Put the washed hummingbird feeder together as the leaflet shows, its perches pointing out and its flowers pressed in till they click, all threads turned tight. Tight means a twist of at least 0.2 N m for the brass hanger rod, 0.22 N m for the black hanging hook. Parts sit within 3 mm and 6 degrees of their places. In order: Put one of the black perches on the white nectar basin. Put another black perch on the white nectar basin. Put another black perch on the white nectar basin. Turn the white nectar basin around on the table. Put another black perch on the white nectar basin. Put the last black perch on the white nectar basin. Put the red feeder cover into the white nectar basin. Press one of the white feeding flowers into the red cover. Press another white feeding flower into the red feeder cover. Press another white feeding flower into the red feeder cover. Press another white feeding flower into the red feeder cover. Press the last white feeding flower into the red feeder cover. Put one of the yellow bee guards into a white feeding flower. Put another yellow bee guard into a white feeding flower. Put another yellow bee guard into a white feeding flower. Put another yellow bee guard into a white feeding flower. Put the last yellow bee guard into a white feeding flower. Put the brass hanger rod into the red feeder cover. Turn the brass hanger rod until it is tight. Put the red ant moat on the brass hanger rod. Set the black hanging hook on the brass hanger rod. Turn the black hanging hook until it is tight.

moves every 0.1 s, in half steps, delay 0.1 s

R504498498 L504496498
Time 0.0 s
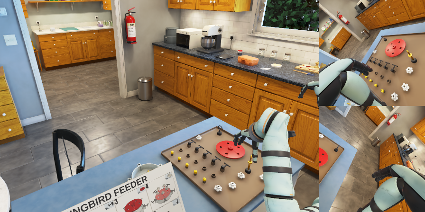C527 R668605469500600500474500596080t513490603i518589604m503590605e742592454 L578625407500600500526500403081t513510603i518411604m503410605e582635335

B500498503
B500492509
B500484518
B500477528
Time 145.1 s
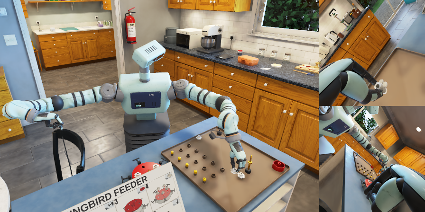C527 R384637466542591504590458509000t518537567i515540605m505537563e354632527 L575662424501600500460501592004t513474604i513451606m505463555e587632517

L395496497500514503500t502489497i502511496m500500498
L396496500502514501500t501489497
L396496502500512500500t500491497i501508497
L396498505500512500500t501490497i502510497
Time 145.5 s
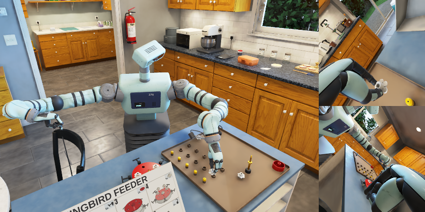C527 R384637466542591504590458509000t518537567i515540605m505537563e354632527 L551662423501600500470500595004t513473604i513451605m505463553e579632511

L397498508499512502500t501489497
L396496512499512502500t501491497i501509497
L398498514500512500500t501490497i501510496
L396500515500514500500i501511496
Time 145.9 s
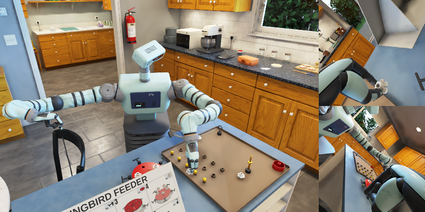C527 R384637466542591504590458509000t518537567i515540605m505537563e354632527 L527662425501600500479501598004t513473604i513451605m505463553e569633505

L398504519502514501500
L400508523500512503500i501509497
L413516523499510502500i502510497
L433526520500510500500
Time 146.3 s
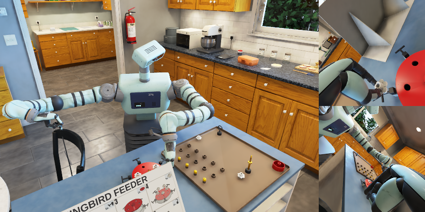C527 R384637466542591504590458509000t518537567i515540605m505537563e354632527 L505665429500600500488500599004t513473604i513451605m505463553e559634501

L458522513500508500500t501491498i501509497e475508494
L484510508t501492498i501508497
Lt501493499i501507498
Lt501495499i501504499m500500501
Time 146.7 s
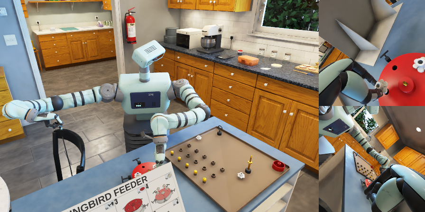C527 R384637466542591504590458509000t518537567i515540605m505537563e354632527 L500668431501600500491500600004t513474604i513451605m505463553e556635501

L502496501m500500502
hold
Lm500500502
hold
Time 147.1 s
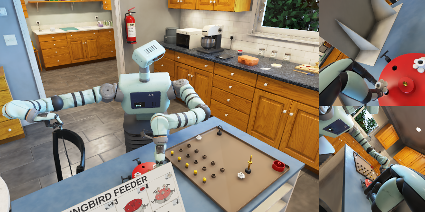C527 R384637466542591504590457509000t518537567i515540605m505537563e354632527 L499668430501600500491500600004t513473605i514450606m505463556e556635501

hold
L505496504
hold
L503496502
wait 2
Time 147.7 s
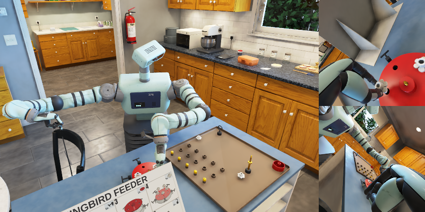C527 R384637466542591504590458509000t518537567i515540605m505537563e354632527 L500668430501600500491500600004t513473605i514450606m505463556e556635501

hold
L505500504
L506502505499500502500
L505504506
L505506504499500502500
L503506502
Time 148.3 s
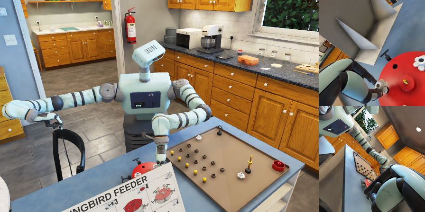C527 R384637466542591504590458509000t518537567i515540605m505537563e354632527 L501670431500600499491501600004t513473605i514450606m505463556e557636501

L502506504499500502500
L502504504
L503504502
L503504502
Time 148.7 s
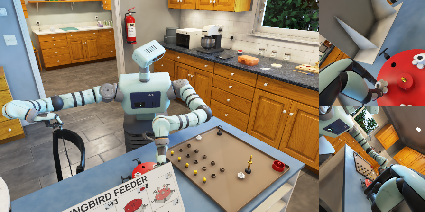C527 R384637466542591504590458509000t518537567i515540605m505537563e354632527 L501671431499600499491501600004t513473605i514450606m505463556e558637501

L502504504
L500506503
L500508503
L502508504
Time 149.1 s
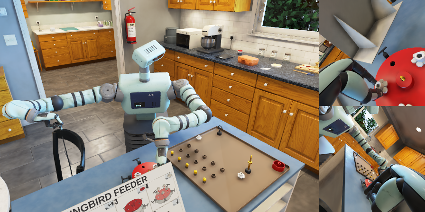C527 R384637466542591504590458509000t518537567i515540605m505537563e354632527 L501673431499600499491501600004t513473605i514450606m505463556e558639502

L503506502
L502510501i500506498
L502514501t501494498i501507498
L502516501t501493498i501508497m500500499
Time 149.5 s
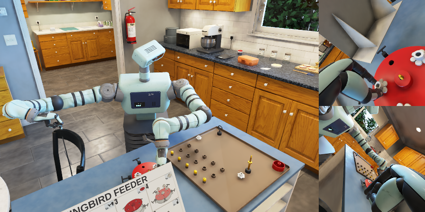C527 R384637467542591504590458509000t518537567i515540605m505537563e354632527 L501674431499600498491502600004t513473604i513450606m505463556e558639502

Lt501492498i501509497m500500498
Lt501491497i502511496
Lt501490497i502512496m500500498
hold
hold
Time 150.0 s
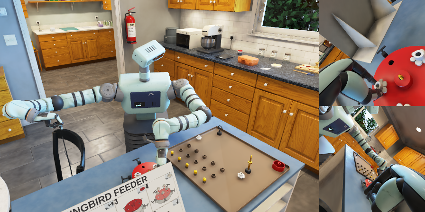C527 R384637467542591504590457509000t518537567i515540605m505537563e354633526 L501674431499600498491502600004t513473604i513450605m506463553e558639502

L503506502t500495499i501506498
L503500502t501500500i501500500m500500501
L502498504t500501500i500499500
L502496504t500502500i500498500
L502484504t499502500i499497500
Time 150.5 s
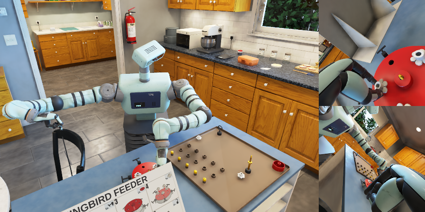C527 R384637466542591504590458509000t518537567i515540605m505537563e354633527 L501674431499600499491501600006t513475604i513449605m506463554e558639502

L508470503498496499500t500503500i500497500
L526462505498488499500t500505500i500493500m500501502
L552464507500482500500t500503500i500494500m500501504
L580472507502476501500t500502500m500500504
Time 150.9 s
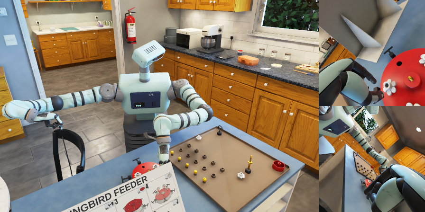C527 R384637466542590504590457509000t518537567i515540605m505537563e354632527 L507668431500600498483502599013t513479604i513443605m506463556e561635502

L598480508500470500500m500500505
L604488508500468500500m500500504
L607492507503466500500m500500503
L606494509503466500500
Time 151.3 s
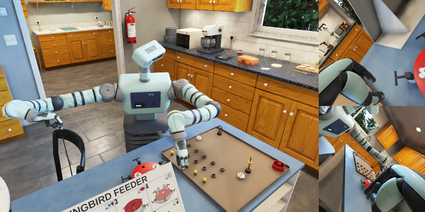C527 R384637466542591504590457509000t518537567i515540605m505537563e354633527 L529665432499600499460501592014t513479604i513441605m506464561e573633507

L606496509501468498500m500500501
L607498507501468498500
L606498509501468498500
L606498509500466500500
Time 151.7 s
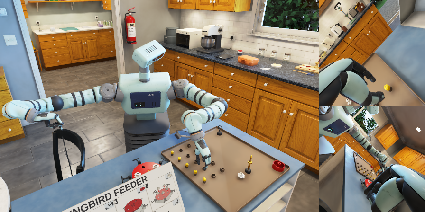C527 R384637466542591504590457509000t518537567i515540605m505537563e354632527 L552665434500600499439501579014t513480604i513441605m506464562e582631513

L606500509500466500500
L604502508501468498500
L604504508501468498500
L604510508500468500500
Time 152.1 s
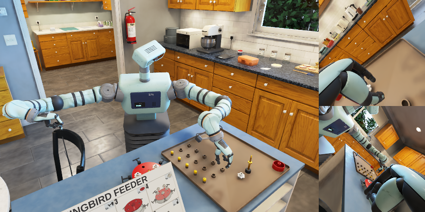C527 R384637466542591504590458509000t518537567i515540605m505537563e354632527 L575666435500600500421500561014t513480604i513441605m506464562e588631518

L598516508500470500500
L580526507501472498500e502504504
L555532506501478498500
L529520504498488499500
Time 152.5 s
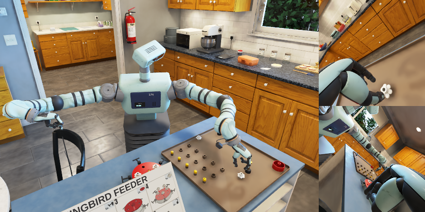C527 R384637466542591504590458509000t518537567i515540605m505537563e354632527 L593672436500600501410500543014t513480604i513441605m506464562e590632520

hold
L500498503
hold
hold
hold
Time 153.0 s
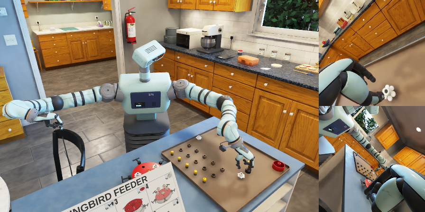C527 R384637466542591504590458509000t518537567i515540605m505537563e354632527 L594673436500600500409500542014t513480604i513441605m506464562e590632520

L499498502
hold
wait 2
L499514504
L499532504502500501500
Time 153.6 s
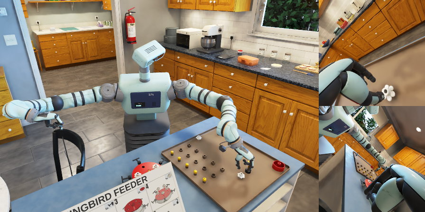C527 R384637466542591504590458509000t518537567i515540605m505537563e354632527 L594673436500600500409500542014t513480604i513441605m506464562e590633520

L499532504
L500524503
L500512503
hold
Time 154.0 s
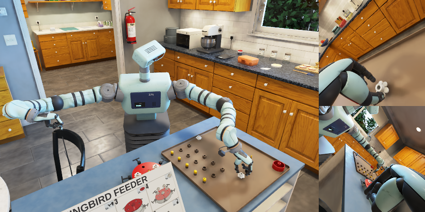C527 R384637466542591504590458509000t518537567i515540605m505537563e354632527 L594680437500600501409500542014t513480604i513441605m506464562e590636520

hold
L500496503
hold
Lt500496500i500505500
hold
Lt500496500i500505500
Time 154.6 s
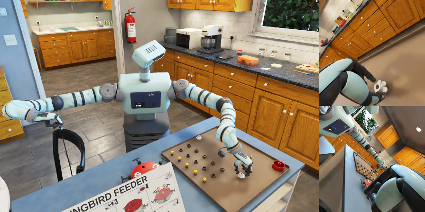C527 R384637466542591504590458509000t518537567i515540605m505537563e354632527 L594680437500600501409500542012t513478604i513444605m506464562e590636520

Lt500496500i500505500
Li500505500
Lt499497500i500505500
Lt500499500i500503499
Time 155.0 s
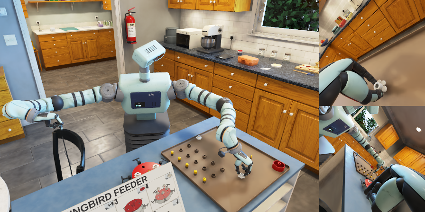C527 R384637466542591504590458509000t518537567i515540605m505537563e354632527 L594680437500600501409500542006t513475604i513449606m506464562e590636520

Lt501495499i501506498m500500499
Lt501490497i501509496m500500497
Lt501489496i502510496
Lt501488497i502510497m500500497
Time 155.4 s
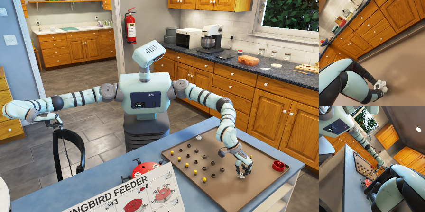C527 R384637466542591504590458509000t518537567i515540605m505537563e354632527 L594680437500600501409500542004t513474604i513450605m506463560e590636520

Lt501489497m500500497
hold
Lm500500497
hold
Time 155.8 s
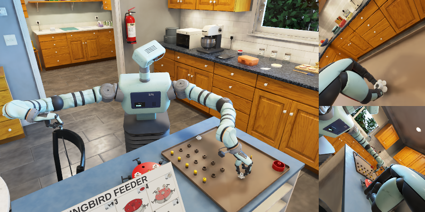C527 R384637466542591504590458509000t518537567i515540605m505537563e354632527 L594680437500600501409500542004t513473604i514450605m506463557e590636520

L499486502500502500500
L496468502500506500500m500500498
L480450500499514502500
L455440497500522500500
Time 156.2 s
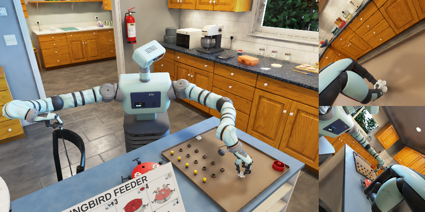C527 R384637466542591504590458509000t518537567i515540605m505537563e354632527 L593676436500600501411499545004t513473604i514450606m506463555e591633521

L432442494500528500500m500499499
L412454492500530500500
L401468489500532500500
L398478489499532502500
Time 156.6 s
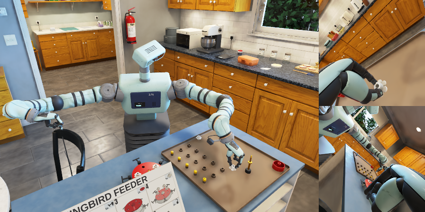C527 R384637466542591504590458509000t518537567i515540605m505537563e354632527 L576665434500600501423500563004t513473604i514450606m506462553e587630517

L398482489499532502500
L400488490500532500500
L398492489500532500500
L397494488499532502500
